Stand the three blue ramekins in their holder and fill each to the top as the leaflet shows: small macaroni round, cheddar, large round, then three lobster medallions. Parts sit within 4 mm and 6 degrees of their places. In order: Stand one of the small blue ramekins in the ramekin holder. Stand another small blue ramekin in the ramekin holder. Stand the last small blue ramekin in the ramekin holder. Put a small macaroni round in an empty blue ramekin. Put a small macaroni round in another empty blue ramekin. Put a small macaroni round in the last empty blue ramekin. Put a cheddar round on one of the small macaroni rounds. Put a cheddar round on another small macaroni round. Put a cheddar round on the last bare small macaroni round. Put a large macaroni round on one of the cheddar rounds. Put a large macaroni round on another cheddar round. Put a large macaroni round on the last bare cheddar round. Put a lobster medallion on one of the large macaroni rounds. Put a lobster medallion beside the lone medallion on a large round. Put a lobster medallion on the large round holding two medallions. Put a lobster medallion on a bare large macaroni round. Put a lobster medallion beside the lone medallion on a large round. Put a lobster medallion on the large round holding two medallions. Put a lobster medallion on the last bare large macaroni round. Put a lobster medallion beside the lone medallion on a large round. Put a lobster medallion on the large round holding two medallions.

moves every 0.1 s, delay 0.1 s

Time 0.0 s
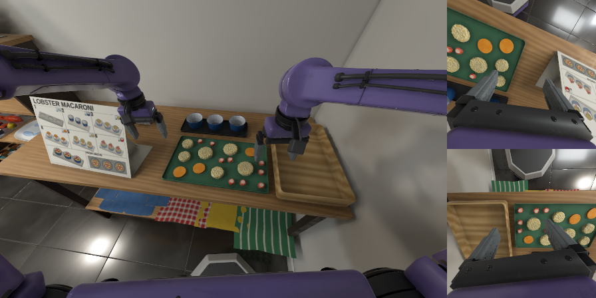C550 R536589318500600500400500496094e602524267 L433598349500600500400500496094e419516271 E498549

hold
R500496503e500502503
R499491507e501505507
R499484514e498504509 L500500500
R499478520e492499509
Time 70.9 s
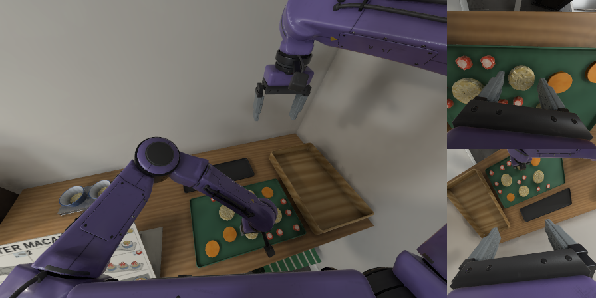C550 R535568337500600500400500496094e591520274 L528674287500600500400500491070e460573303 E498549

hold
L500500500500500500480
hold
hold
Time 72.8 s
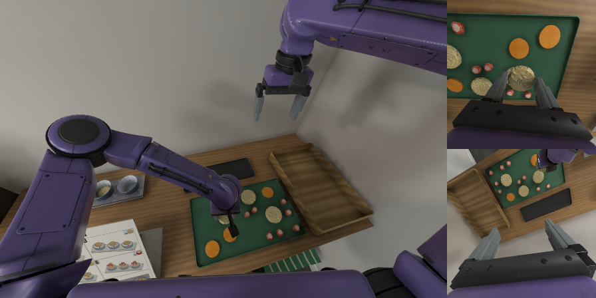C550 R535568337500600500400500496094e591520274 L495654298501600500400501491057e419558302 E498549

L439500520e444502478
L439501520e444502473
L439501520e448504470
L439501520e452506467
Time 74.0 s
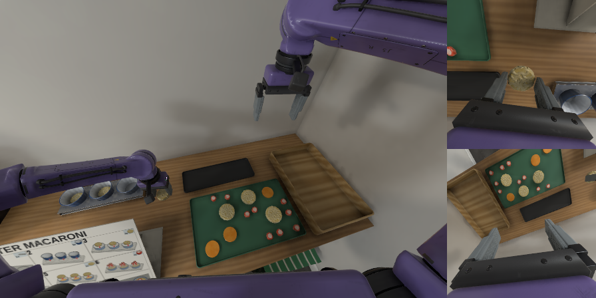C550 R535568337500600500400500496094e591520274 L432654320501600500400501491057e374564268 E498549

L438501520e489508478
L439501520e492508483
L440502520e495507489
L442503520e497506494
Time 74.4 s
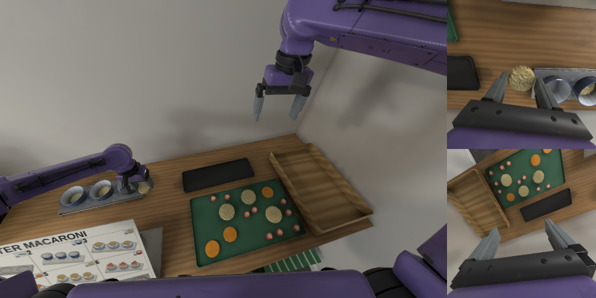C550 R535568337500600500400500496094e591520274 L409654328501600500400501491057e370568260 E498549

L447503518
L455505515
L467507511
L478508508
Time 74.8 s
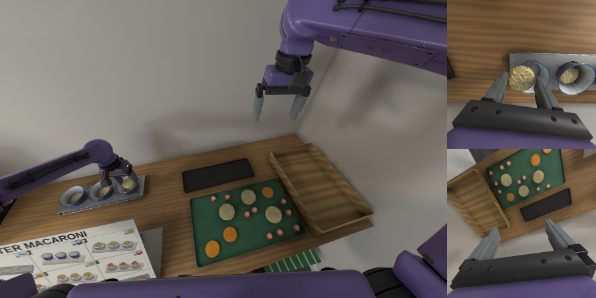C550 R535568337500600500400500496094e591521274 L388656335501600500400501491057e370570259 E498549

L488506504
hold
hold
hold
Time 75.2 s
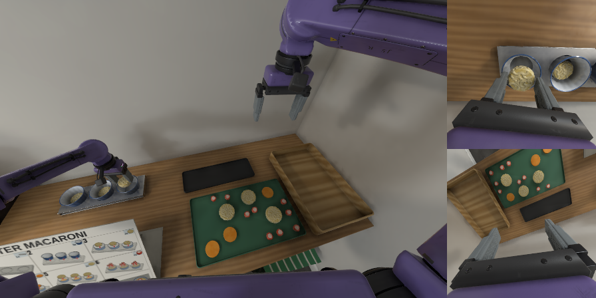C550 R535568337500600500400500496094e591520274 L383658336500600500400500491057e370570260 E498549

hold
hold
L501504500
L501509499
L501514499
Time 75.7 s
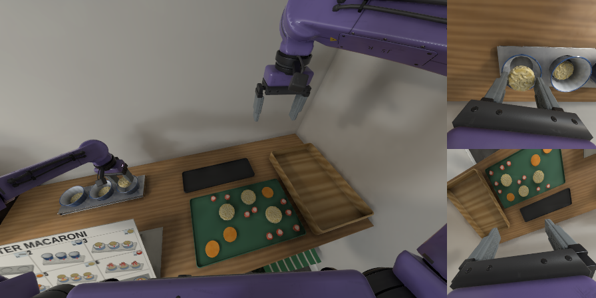C550 R535568337500600500400500496094e591520274 L384659336500600500400500491057e370570260 E498549

L500515499
L500514500
L500512500
L500510500
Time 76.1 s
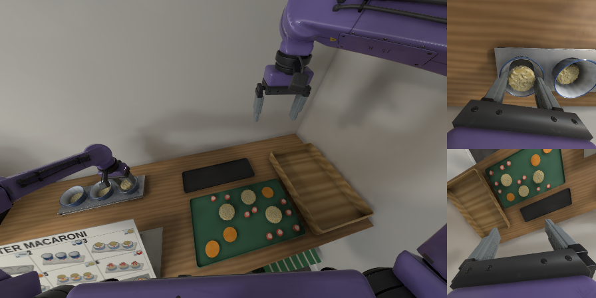C550 R535568337500600500400500496094e591520274 L384665336500600500400500491057e371571262 E498549

L501507500
hold
L500502500500500500510
L500501500500500500505
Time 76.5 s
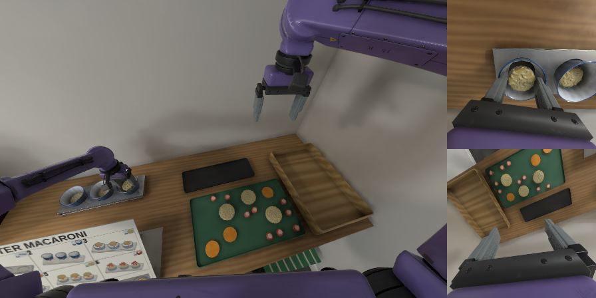C550 R535568337500600500400500496094e591520274 L384667336500600500400500491057e371572263 E498549

hold
hold
L500500500500500500495
hold
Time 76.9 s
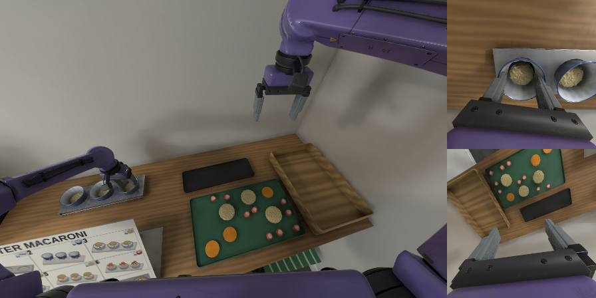C550 R535568337500600500400500496094e591520274 L384667336500600500400500491056e371572263 E498549

hold
hold
L500490500
L502480499500501500500
L512469497500504500500
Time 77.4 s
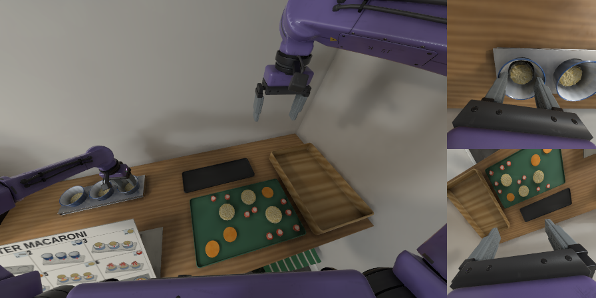C550 R535568337500600500400500496094e591520274 L384665336500600500400500491056e371572263 E498549

L525464494499508500500e496495489
L540465490499513500500
L551470488499517500503
L559478487500519500500
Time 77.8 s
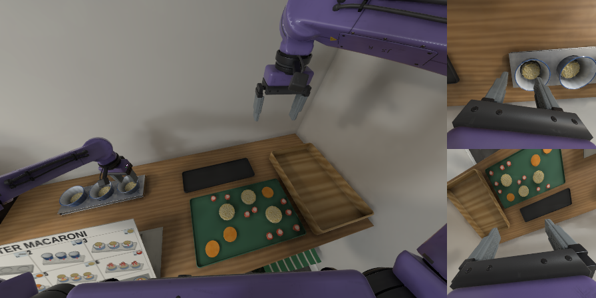C550 R535568337500600500400500496094e591520275 L396651333500600500400500506059e369569259 E498549

L563485488500519500500
L565491488500519500500
L566494488499520500505e514490527
L565496488499520499500
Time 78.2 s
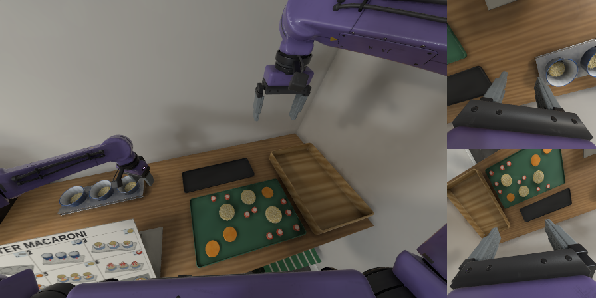C550 R535568337500600500400500496094e591520275 L420646329499600500405499530064e373564265 E498549

L565498487499520499500
L564500484500520499500
L563501479500520499500e524492531
L561503473500519499500e523495528
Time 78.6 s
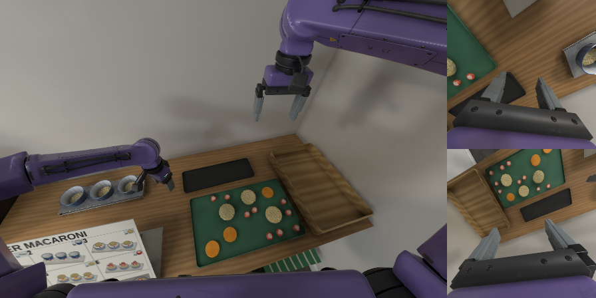C550 R535568337500600500400500496094e591520274 L440646324499600500414499551064e379561274 E498549

L558505467500519499500e526497528
L553507461500520499500e526498526
L549508457500520499500e528498525
L544509452500520499500e527500523
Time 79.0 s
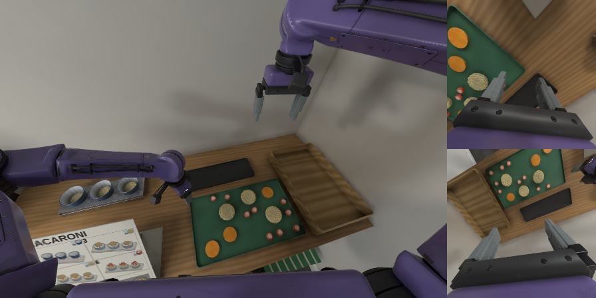C550 R535568337500600500400500496094e591521274 L461648312500600500429499570064e388559284 E498549

L540511449500519500500e530502524
L536512446500519500500e533505524
L534515445499519499500e537508524
L532520446499520499500e542514525
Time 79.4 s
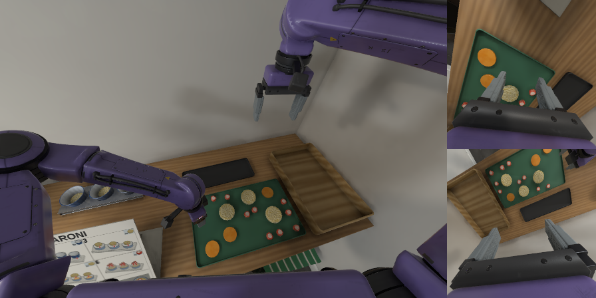C550 R535568337500600500400500496094e591520275 L477653290499600500451499587064e403560296 E498549

L530524450499519499500e546519524
L525529458500517499500e546524520
L519532469500513499500e536527515
L511530482e523525509
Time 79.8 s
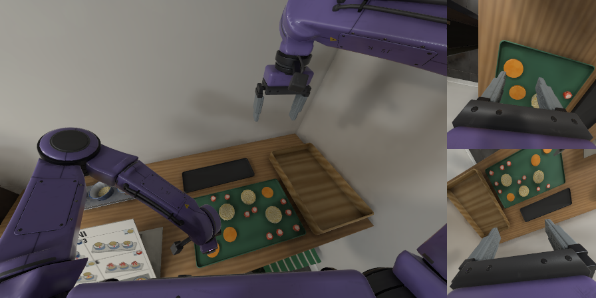C550 R535568337500600500400500496094e591520275 L487663274500600500472500596064e420568304 E498549

L505524491e514521504
L501515497
hold
L500501501500500500500
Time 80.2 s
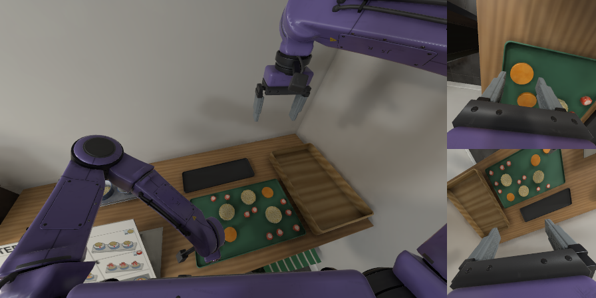C550 R535568337500600500400500496094e591521274 L488670272500600500474500596064e424574305 E498549

hold
hold
L499505500
L499511499
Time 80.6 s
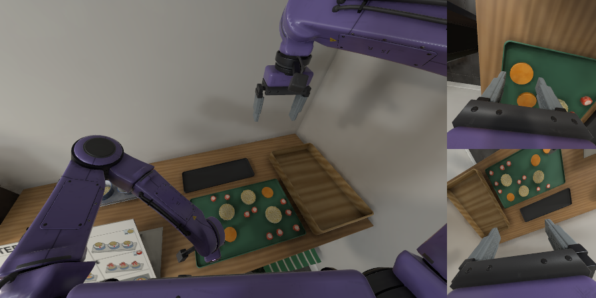C550 R535568337500600500400500496094e591521275 L488671272500600500474500596064e423574305 E498549

L499515499
L500515499
L500512500
L500509500
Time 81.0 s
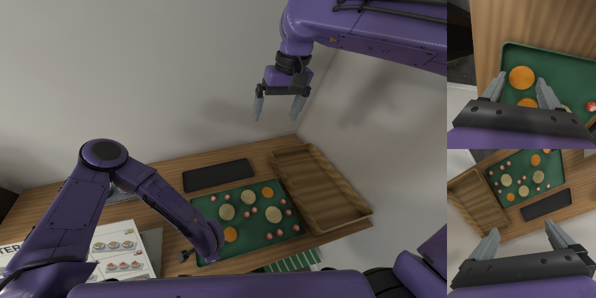C550 R535568337500600500400500496094e591521275 L488675272500600500474500596064e424577305 E498549

L500505500
hold
L500501500
hold
L500500500500500500485
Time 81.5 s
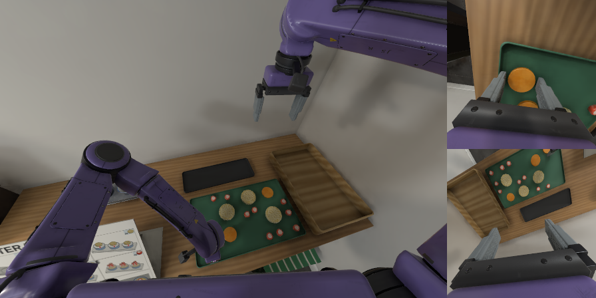C550 R535568337500600500400500496094e591521275 L488677272500600500474500597064e425578305 E498549

hold
hold
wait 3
L500491500e496495500
L499480501e493488499
